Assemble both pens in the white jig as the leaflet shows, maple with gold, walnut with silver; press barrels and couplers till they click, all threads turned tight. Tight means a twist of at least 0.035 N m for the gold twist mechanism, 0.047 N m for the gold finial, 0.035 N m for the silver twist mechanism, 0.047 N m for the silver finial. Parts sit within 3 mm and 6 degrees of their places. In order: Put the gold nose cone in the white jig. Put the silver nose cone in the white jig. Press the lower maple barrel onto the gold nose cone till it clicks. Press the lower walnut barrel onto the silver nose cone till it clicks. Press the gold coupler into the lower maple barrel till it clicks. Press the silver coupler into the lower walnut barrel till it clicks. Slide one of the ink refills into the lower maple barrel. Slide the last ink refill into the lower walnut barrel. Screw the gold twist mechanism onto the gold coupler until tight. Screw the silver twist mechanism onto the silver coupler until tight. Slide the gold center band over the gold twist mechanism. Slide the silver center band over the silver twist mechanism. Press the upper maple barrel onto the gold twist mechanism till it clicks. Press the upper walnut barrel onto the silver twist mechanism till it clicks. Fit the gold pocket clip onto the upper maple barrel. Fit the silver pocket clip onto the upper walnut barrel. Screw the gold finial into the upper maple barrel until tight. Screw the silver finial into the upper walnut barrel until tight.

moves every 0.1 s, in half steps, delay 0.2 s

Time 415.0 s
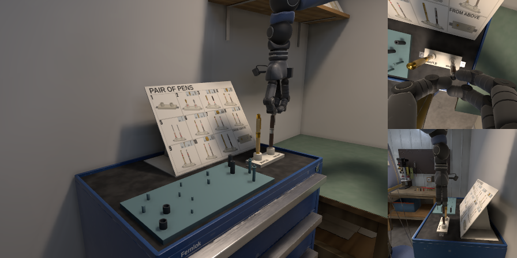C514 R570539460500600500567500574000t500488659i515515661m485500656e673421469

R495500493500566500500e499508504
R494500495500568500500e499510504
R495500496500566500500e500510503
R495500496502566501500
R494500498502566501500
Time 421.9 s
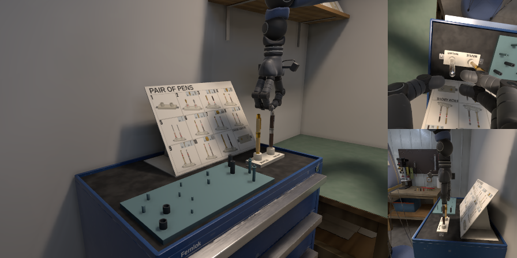C514 R566534462500600500429500430028t500474659i515524660m485524660e672427471

R470448480500528500500e472458489
R473466482500518500500
R482486487500508500500
R492496491
hold
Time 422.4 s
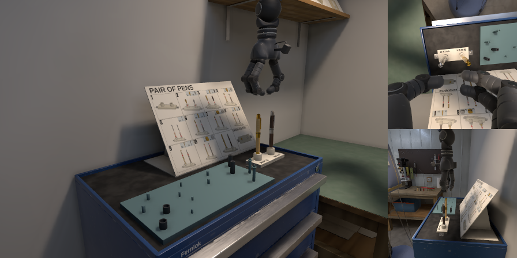C514 R559522458500600501415500447030t500473658i515525660m485526660e665415468

hold
hold
hold
R498496496
hold
hold
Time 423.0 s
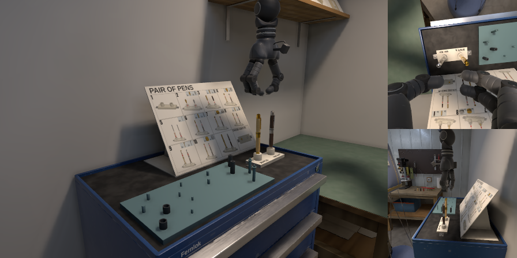C514 R558522458500600500415500447030t500473658i515525660m485526660e664415468

hold
R495506490t500502500i500499500m500499500
R487516481
R483524474
R479530472t500501500
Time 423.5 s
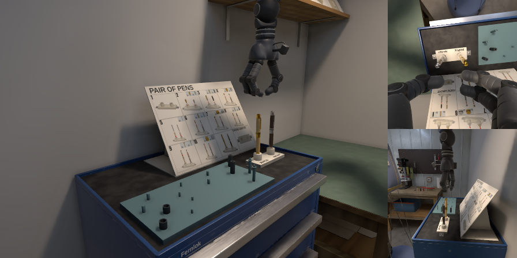C514 R557524456500600500415500447029t500474658i515525660m485525660e662416468

R478534473
R481534476e474510506
R489528482
R495520488t500501500i500499500m500499500
hold
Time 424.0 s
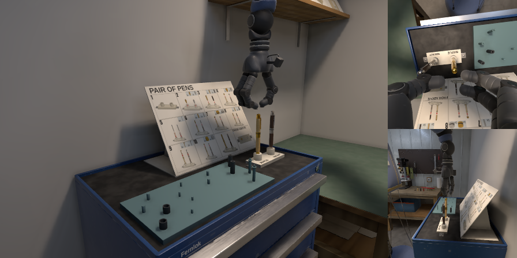C514 R552534451500600500415501447028t500475658i515525660m485525660e654417470

hold
R500496497
Ri500499500m500499500
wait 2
Ri500499500m500499500
R500498497t500502500i500498500m500498500
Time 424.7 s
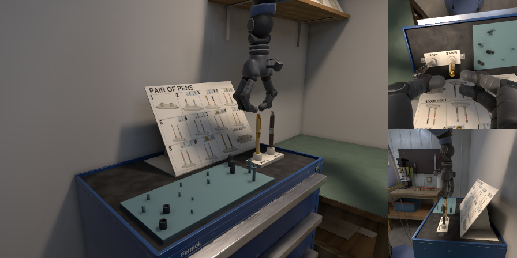C514 R551535450500600500415500447024t500476659i515522660m485523660e653418470

Rt500501500i500499500m500499500
hold
Ri500499500
Rm500499500
R501502496t500502499i500498499m500498499
R501510496t500501500i500499500m500499500
R503516497
R501514498i500501501
R500508497
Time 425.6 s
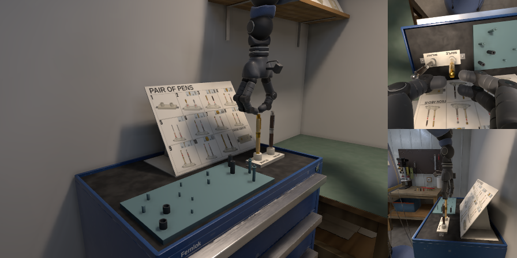C514 R551537450500600500415500447020t500478658i515520660m485521660e653419470

R500502497
R501498496
Rt500504500i500495500m500496500
Rt500505500m500495500
Ri500494499
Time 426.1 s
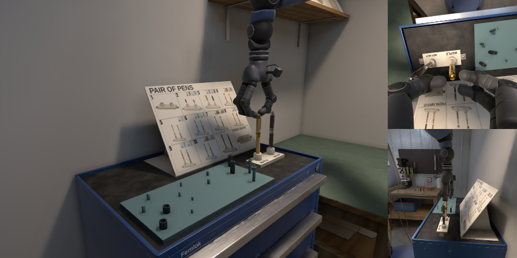C514 R552539450500600500415500447020t500478659i515521661m485520660e653421471

Rt500504500i500494499m500495500
Rt500503500i500495500m500495500
Rt500503500i500495500m500495500
Rt500504500i500495500m500495500
Rt500499500i500499500m500495500
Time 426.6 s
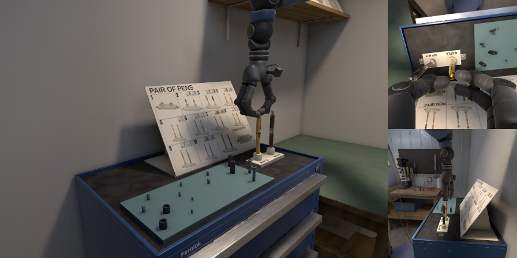C514 R552539450500600500415500447006t500484659i515513660m485513660e653421471

Ri500500499m500495500
Rt500501499i500498499m500500499
R500498497t500504498i500497499m500500499
Rt500505498
Ri500496499
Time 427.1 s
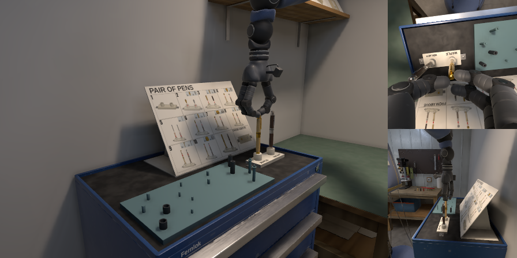C514 R552539450500600500415500447004t500484659i515512660m485508659e653421471

Rm500499500
R501498496t500504498i500495498
hold
R502498494
hold
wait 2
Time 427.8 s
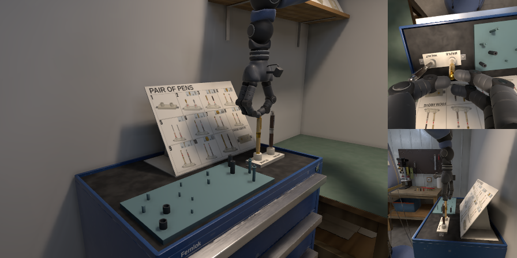C514 R552539450500600500415500447003t500485659i515512661m485508659e653421471

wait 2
Rt500502499i500498499
Rt500500501i500499500
Rt500498500i500502500m500502500
Rt500497500i500503500m500503500
Rt500495500i500505500m500505500
Rt500495500i500505500m500508501
Rt500498500
Rm500505501
Rt500501499
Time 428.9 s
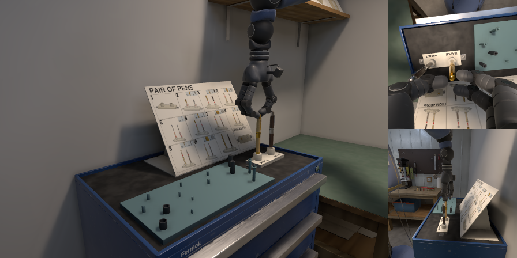C514 R552540450500600500415500447015t500480659i515517661m485515660e653421471

hold
R501488496t500493500i500507500m500508500
R503472497i500507499m500508500
R505456504e517484493
R512444513t500497500e526480491
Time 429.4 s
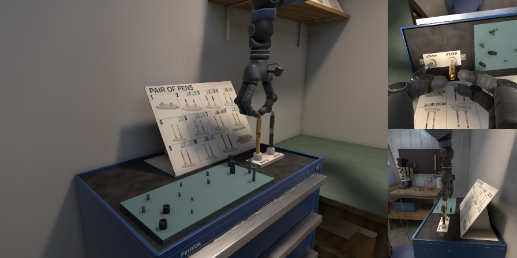C514 R552537450500600500415500447024t500476659i515522661m485522660e654420471

R520440520e536484492
R523442525
R522458524
R516478519
R509492511
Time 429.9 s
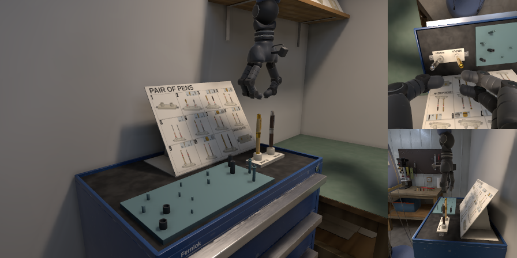C514 R557523456499600500415499447030t500473659i515525660m485525660e663415468

hold
hold
hold
hold
R495506490t500503500m500499500
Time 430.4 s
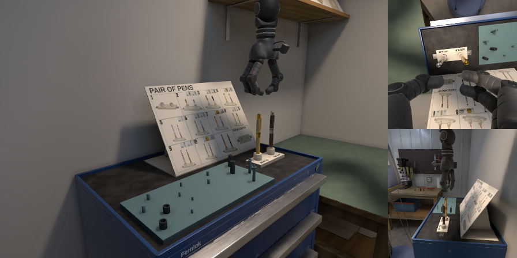C514 R558522458500600500415500447030t500473659i515525660m485525660e664415468

R489516482t500505499i500498500m500498499
R483526474t500502500i500500501m500499500
R479532472t500502499i500499499m500498499e469508505
R479534472t500502499i500498499m500498499e472508505
R484532476t500503499
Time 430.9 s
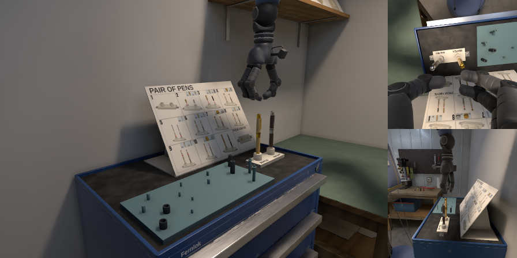C514 R555528454500600500415500447026t500476658i515524660m485524660e658416469

R489526482
R494518489t500500501i500498501m500498501
R498510493i500500501m500500501
Ri500499501m500499501
Rt500501500i500499500
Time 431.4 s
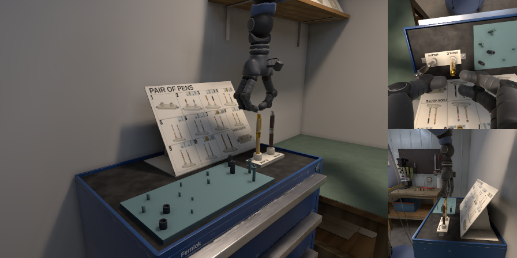C514 R552535450500600500415500447021t500478658i515522660m485522660e654418470

Rt500499500
R501498496
R501506496
R500514497
R500516497
R500512497
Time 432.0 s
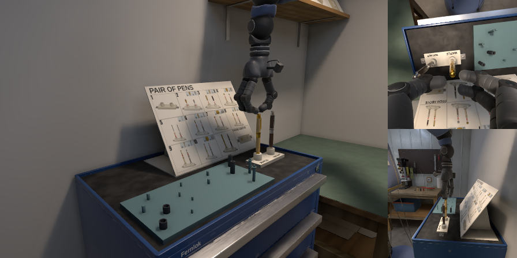C514 R552537450500600500415500447022t500477658i515521660m485521660e654420471

R500504497
hold
Rt500504500i500496500m500496500
Rt500505500i500495500m500495500
R501498496m500495500
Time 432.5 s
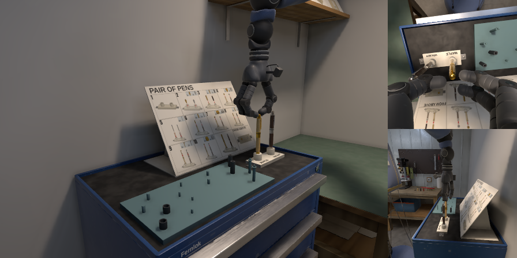C514 R552539450500600500415500447021t500478658i515521660m485521660e653421471

Rt500504500i500495500m500495500
Ri500495500m500495500
Rt500503500i500495500m500495500
Rt500503500i500495500m500495500
Rt500504500i500495500m500495500
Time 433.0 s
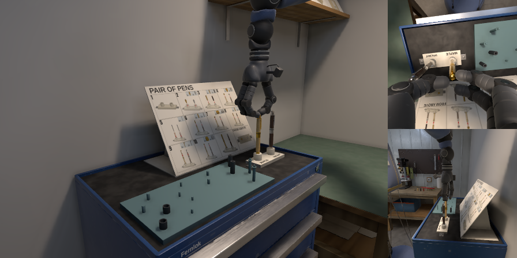C514 R552539450500600500415500447007t500484659i515513660m485513660e653421471

Rt500499500i500500499m500495500
Rt500501499i500499499m500500499
R500498497t500502498i500497498m500500499
Rt500503498
Rt500504498i500496498m500499499
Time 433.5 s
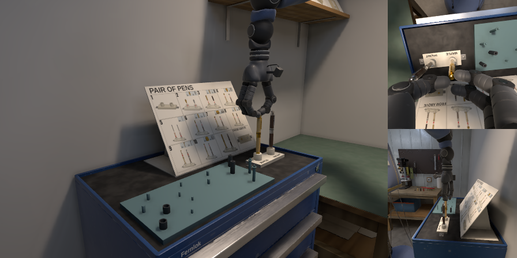C514 R552539450500600500415500447004t500485659i515512660m485509659e653421471

R501496496
hold
R502496494m500499500
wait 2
R502498494
hold
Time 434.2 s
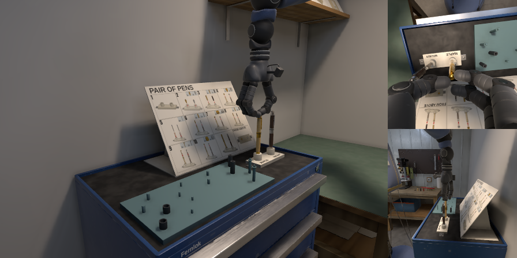C514 R552539450500600500415500447003t500485659i515512660m485508659e653421471

hold
R500496497
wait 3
Rt500502499i500498499
Rt500500499i500499500
Rt500498500i500502500m500502500
Rt500497500i500503500m500503500
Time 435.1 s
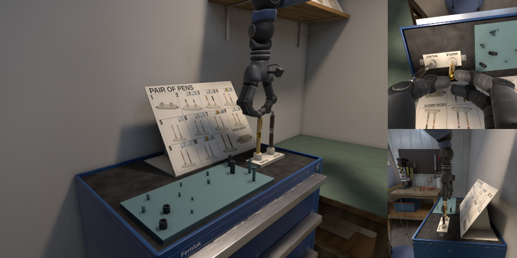C514 R552539450500600500415500447003t500485659i515512660m485508659e654421471

Rt500496500i500505500m500505500
Rt500496500i500505500m500508500
Rt500498500m500507501
Rm500506501
hold
